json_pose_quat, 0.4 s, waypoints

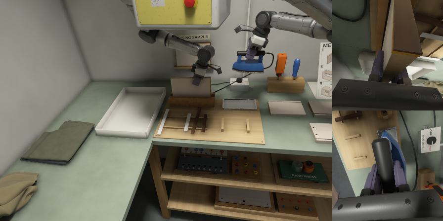R 313 -200 298, -7 34 -94, 98 21 0, 25. L 258 61 149, -7 33 -94, -98 -21 0, 18. Base. Camera -798 -334 778, 70 41 -58, 42 -90 -13
{"right": {"position": [0.313, -0.200, 0.298], "rotation": [0.137, -0.617, -0.767, -0.109], "gripper": 0.025}, "left": {"position": [0.258, 0.061, 0.149], "rotation": [0.109, -0.768, 0.617, 0.135], "gripper": 0.018}, "base": [0.000, 0.000, 0.000]}

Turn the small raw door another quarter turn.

{"right": {"position": [0.314, -0.200, 0.300], "rotation": [0.136, -0.617, -0.767, -0.110], "gripper": 0.000}, "left": {"position": [0.259, 0.060, 0.127], "rotation": [0.111, -0.767, 0.617, 0.136], "gripper": 0.000}}
